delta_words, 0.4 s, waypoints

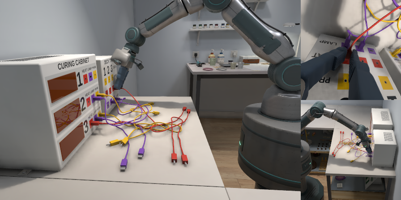R -164 205 898, -38 91 -13, -7 -17 -98, 12. Base. Camera 314, -1 30 96, 100 3 0

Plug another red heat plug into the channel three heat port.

R left 14 away 2 tipleft 1 close 12 B500500500
